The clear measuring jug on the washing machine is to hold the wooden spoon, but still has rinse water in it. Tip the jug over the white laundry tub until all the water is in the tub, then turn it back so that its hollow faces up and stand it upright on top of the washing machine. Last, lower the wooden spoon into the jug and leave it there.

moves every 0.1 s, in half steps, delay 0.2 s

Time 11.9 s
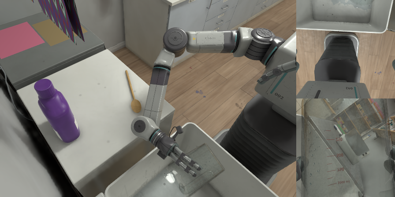C551 R548664305574497433463414463105t500439645i512561647m488562647e538631428 L592593323500600500436500577126t500575645i512426647m488426647e674557280

hold
hold
hold
hold
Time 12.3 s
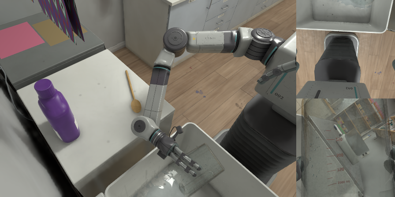C551 R547664305574497433463414463105t500439645i512561647m488562647e538631428 L592593323500600500436500577126t500575645i512426647m488426647e674557280

R504496502501500504500
R506496506498500508500
R509496511495502518500
R511496517492502524500
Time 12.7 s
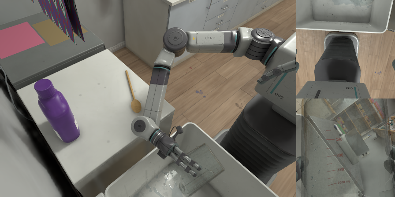C551 R548664306574499433465414463105t500439645i512561647m488562647e539630429 L592593323500600500436500577126t500575645i512426647m488426647e674557280

R511494521489502531500
R513494523490502535500
R512494526489502538500
R510494527488502537500
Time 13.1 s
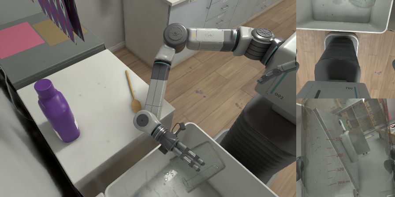C551 R549664309572508431482406470105t500439645i512561647m488562647e539628436 L592593323500600500436500577126t500575645i512426647m488426647e674557280

R503494529488504537500
R492496532488504537500
R479496538490502535500
R467496541490502535500
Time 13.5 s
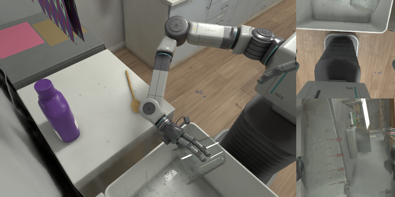C551 R550664316566522428509403479105t500439645i512561647m488562647e542626446 L592593323500600500436500577126t500575645i512426647m488426647e673557280

R455498544490502535500e513490534
R444500549490502535500e514490532
R432498554490502535500
R423498558488502537500
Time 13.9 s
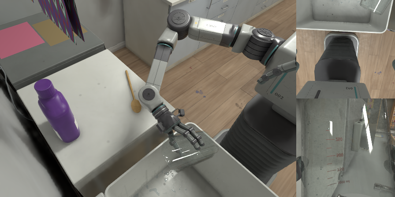C551 R541665325557532425534407486105t500439645i512561647m488562647e545624455 L592593323500600500436500577126t500575645i512426647m488426647e673557280

R423502558490502535500
R423502558490504535500
R420500560488504537500
R420500557488502537500
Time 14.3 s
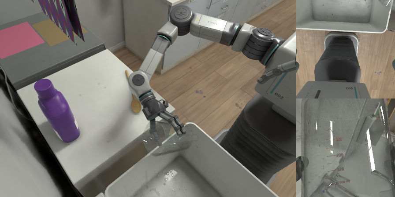C551 R523666337546540420559419493105t500439645i512561647m488562647e549624462 L592593323500600500436500577126t500575645i512426647m488426647e674557280

R422500556490502535500
R423502558490504535500
R421500559490504535500
R420500560489504538500e499498503
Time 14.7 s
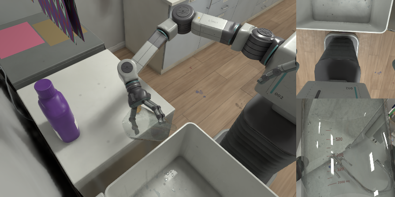C551 R507667348534543416576435498105t500439645i512561647m488562647e551626466 L592593323500600500436500577126t500575645i512426647m488426647e674557280

R420500557489502538500
R420500557488502537500
R421502559488504537500
R421504559488504537500
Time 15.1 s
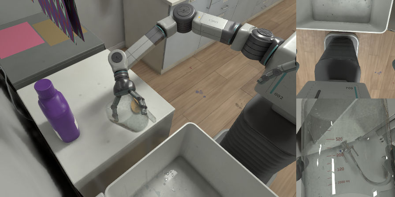C551 R486668362519543412592461501105t500439646i512561647m488562647e552626468 L592593323500600500436500577126t500575645i512426647m488426647e674557280

R427510553490504535500
R439522545492504532500
R460536531492502524500
R478546517493502519500
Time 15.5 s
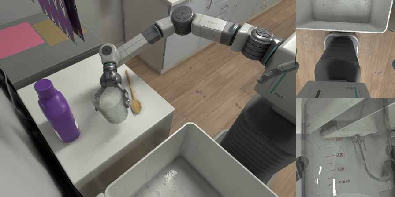C551 R468671375506538408599487501105t500439646i512561647m488562647e551629465 L592593323500600500436500577126t500575645i512426647m488426647e674557280

R493540507496502512500
R501530502499502506500
R503518501
R503512501
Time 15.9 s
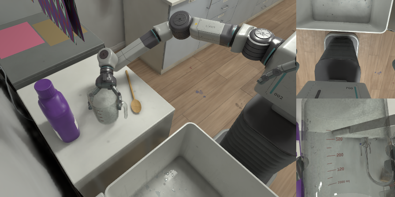C551 R463680378501534406600499500105t500439646i512561647m488562647e550633463 L592593323500600500436500577126t500575645i512426647m488426647e674557280

R504504499501500502500
R504498499
hold
hold
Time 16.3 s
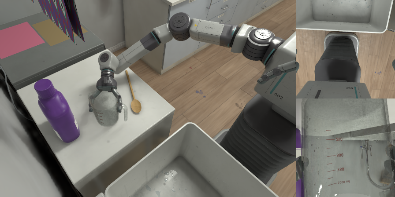C551 R463683378500535406600500500105t500439646i512561647m488562647e550633463 L592593323500600500436500577126t500575645i512426647m488426647e674557280

Rt500519502i500484502m500482502
Rt500514503i500486502m500485502
Rt500504503i500494503m500493503
Rt500496502i500502502m500501502
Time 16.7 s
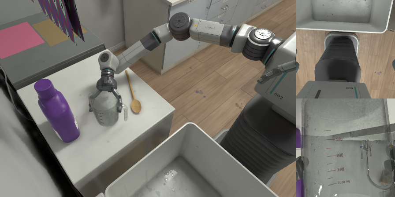C551 R463683378500535406600500500105t500439645i512561647m488562647e550633463 L592593323500600500436500577126t500575645i512426647m488426647e674557280

Rt500488500i500507501m500506501
Ri500506500m500505500
Rt500493499i500508499m500504500
Rm500506499
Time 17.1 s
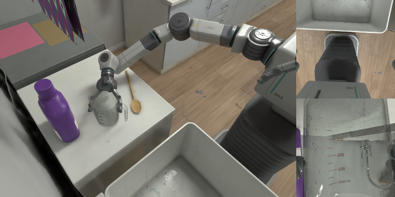C551 R463683378500535406600500500121t500429646i512567648m488568648e550633463 L592593323500600500436500577126t500575645i512426647m488426647e674557280

hold
hold
R504492509
R505486526
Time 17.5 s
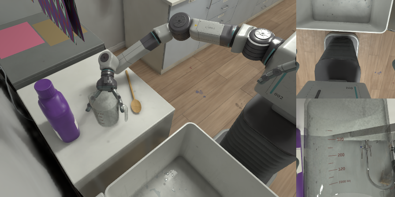C551 R463683378500535406600500500126t500425646i512574647m488574647e550633463 L592593323500600500436500577126t500575645i512426647m488426647e674557280

R503478548
R504472564t500503500i500497500m500497500
R509468583506500501500t500509500i500492500m500491500
R513468589513498501500t500511500i500489500m500488500
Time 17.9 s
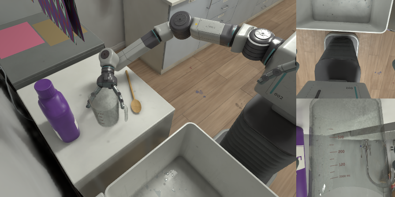C551 R463680386500535406600500500126t500425646i512574647m488574647e552632467 L592593323500600500436500577126t500575645i512426647m488426647e674557280

R521476572523494502500t500510499i500490499m500489499
R526488550531492504500t500508499i500490499m500489499
R528494539537492505500t500507500i500490500m500488500
R526496536537494505500t500506500i500489500m500487500
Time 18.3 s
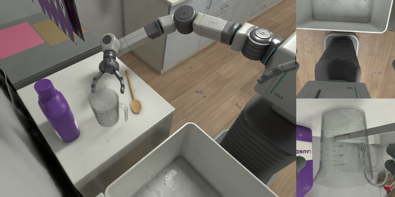C551 R466676403501546411600501502106t500437646i512561647m488560646e557629474 L592593323500600500436500577126t500575645i512426647m488426647e674557280

R527496535537494505500t500506500i500488500m500487498
R527496535535492503500t500507500i500489497m500487493
R527498535535492503500t500508500i500489491m500487487
R526498533537494505500t500509500i500487486m500488487
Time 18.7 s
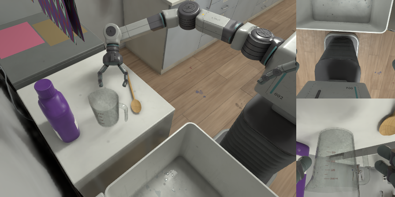C551 R471676411503569427600504508083t500445646i512547647m488545645e561627479 L592593323500600500436500577126t500575645i512426647m488426647e674558280

R527498535537494505500t500509496i500488487m500489491
R527498535537492505500t500509492i500489492m500490496
R527498535538492504500t500509489i500490497m500491499
R526500533537494502500t500512487i500494499
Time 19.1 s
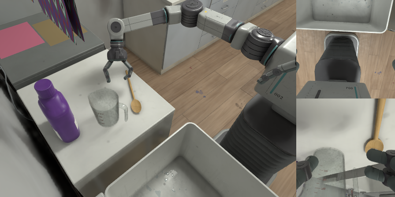C551 R476677419503586449599504513056t500456644i512531632m488529631e564626481 L592593323500600500436500577126t500575645i512426647m488426647e674558280

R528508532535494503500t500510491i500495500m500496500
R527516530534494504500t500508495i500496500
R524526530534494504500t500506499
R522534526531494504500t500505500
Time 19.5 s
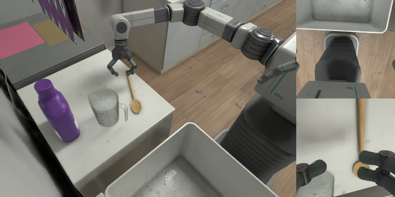C551 R482680427502597474598503519035t500470630i512523631m488521631e566625483 L592593323500600500436500577126t500575645i512426647m488426647e674558280

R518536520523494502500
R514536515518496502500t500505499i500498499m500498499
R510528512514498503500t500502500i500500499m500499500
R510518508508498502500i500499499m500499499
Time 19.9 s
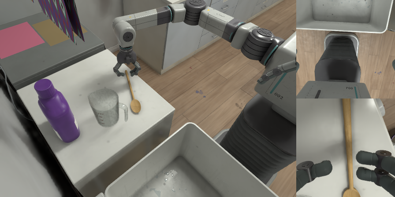C551 R485688433501600494597501523028t500475629i512520631m488521631e567626484 L592593323500600500436500577126t500575645i512426647m488426647e674558280

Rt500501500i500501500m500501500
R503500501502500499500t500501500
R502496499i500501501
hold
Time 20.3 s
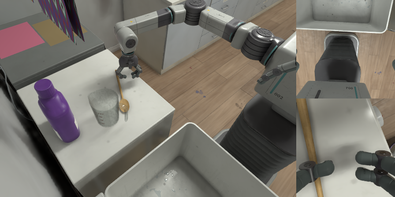C551 R486692435500600499597500525025t500478629i512520630m488520630e567626484 L592593323500600500436500577126t500575645i512426647m488426647e674558280

R502496499
R491498501
R477500501
R455502501
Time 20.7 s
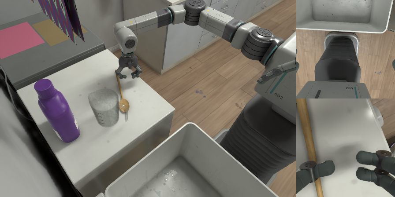C551 R486692435500600500597500524025t500478629i512521631m488520630e566626483 L592593323500600500436500577126t500575645i512426647m488426647e674558280

R439508502
R445520500
R465530501
R482530502
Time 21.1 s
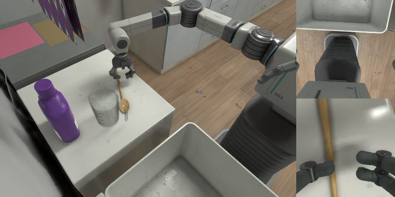C551 R475694435501600500597499524025t500478629i512521631m488520630e558626475 L592593323500600500436500577126t500575645i512426647m488426647e674558280

R498526501 L506496501
R503518501
R503512501
hold
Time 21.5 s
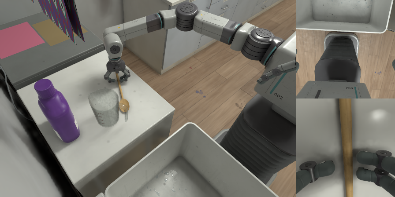C551 R471701435501600500597499524025t500478629i512521631m488520630e556627473 L592593323500600500436500577126t500575645i512426647m488426647e674557280

hold
Rt500500501
Rm500500501
Rt500502501i500498501m500498501
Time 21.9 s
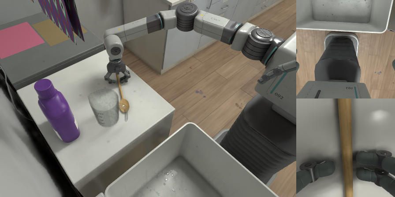C551 R471702435500600500597500524025t500478629i512521630m488520630e556627473 L592593323500600500436500577126t500575645i512426647m488426647e673558280

R504504499t500504501i500496501m500496501
Ri500495500m500495500
Rt500503500i500495500m500495500
R503504501t500503500i500496500m500495500
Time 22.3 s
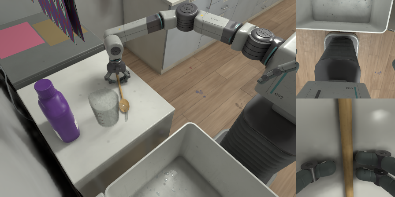C551 R471702435500600500597500524020t500481629i512518630m488518630e556627473 L592593323500600500436500577126t500575645i512426647m488426647e673558280

Ri500496501m500496501
Rt500502501i500496501m500496501
Rt500503501i500496501m500496501
Rt500503501i500496501m500496501
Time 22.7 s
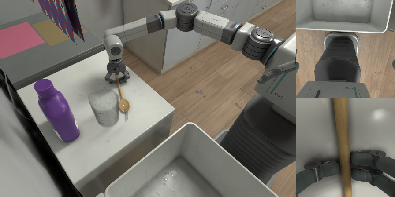C551 R471702435500600500597500524012t500484629i512514630m488513630e556627473 L592593323500600500436500577126t500575645i512426647m488426647e673558280

Rt500499500i500495500m500501500
Rt500503498i500498498m500497498
Rt500511493i500492495m500491495
Rt500517489i500488492m500486492
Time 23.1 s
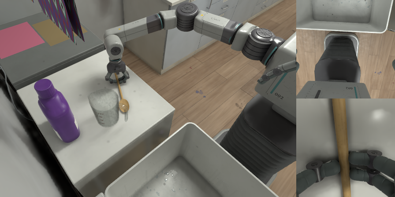C551 R471702435500600500597500524009t500485629i512510630m488511630e556627473 L592593323500600500436500577126t500575645i512426647m488426647e673558280

Rt500518489i500486492m500485492
Ri500485492m500485492
hold
hold
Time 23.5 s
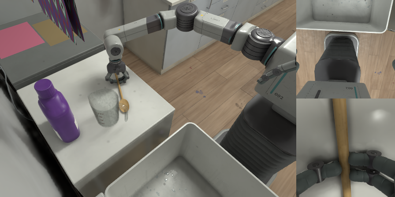C551 R471702435500600500597500524005t500487627i512510629m488510629e556627473 L592593323500600500436500577126t500575645i512426647m488426647e673558280

R503486501
R503466501501500502500
R501436494503498505500
R502412489507494507500
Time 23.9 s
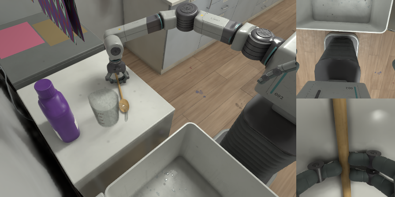C551 R471701435500600500597500524005t500487628i512510629m488510630e557626473 L592593323500600500436500577126t500575645i512426647m488426647e673558280

R501394483513490508500
R500390481515488509500
R496386479515486509500
R496390479515486509500
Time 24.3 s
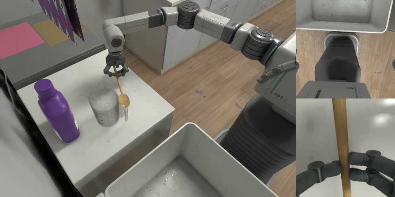C551 R470682433494600506595504530005t500487628i512510629m488510630e557624474 L592592323500600500436500577126t500575645i512426647m488426647e674557280

R494390476518484512500
R491392472519484514500e478472469
R486394464520482516500e475466462
R480396455523480516500e470462450
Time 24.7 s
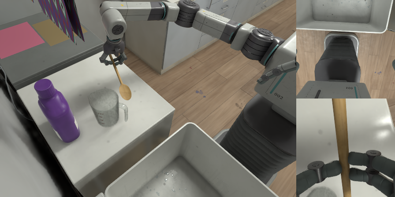C551 R468658428484597517591507541005t500487628i512510629m488510630e554619469 L592593323500600500436500577126t500575645i512426647m488426647e673557280

R475410452525480517500e471466445
R471416445526478519500e474464443
R468428444525478520500
R469438446525478520500
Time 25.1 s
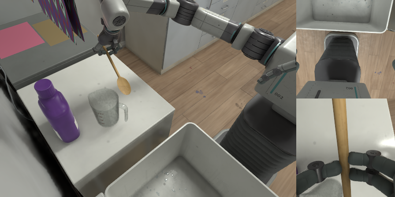C551 R463637419469590530582510556005t500487628i512510629m488510630e548611459 L592593323500600500436500577126t500575645i512426647m488426647e673557280

R468444444525478520500
R466444441525476520500
R466446444526478519500
R466446444525478520500m500484490
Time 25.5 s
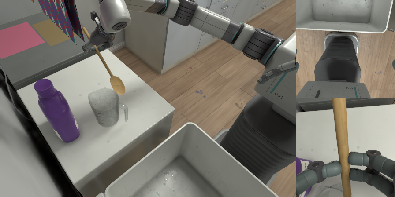C551 R454624407451578539570509570005t500487628i512510629m488510630e545605448 L592593323500600500436500577126t500575645i512426647m488426647e673557280

R470452448522478519500
R473466455521480517500
R480492465518486512500
R487518477511490510500
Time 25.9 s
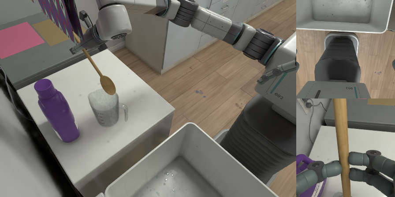C551 R446614395435563543557503582005t500487628i512510629m488510630e543601439 L592593323500600500436500577126t500575645i512426647m488426647e674557280

R494526487506494506500
R501520497
R504508499
R504500499
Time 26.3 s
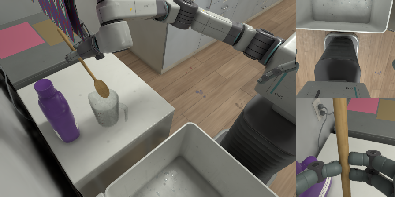C551 R443616391429556543552500586005t500487628i512510629m488510630e543603438 L592593323500600500436500577126t500575645i512426647m488426647e673557280

hold
hold
R506508498
R506522498
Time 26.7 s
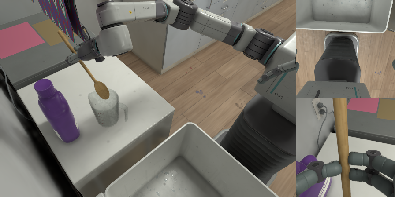C551 R443618390429555543552500586005t500487628i512510629m488510630e543603438 L592593323500600500436500577126t500575645i512426647m488426647e674557280

R508544497
R509564496
R511584495499500498500e495526503
R513592494e496526505
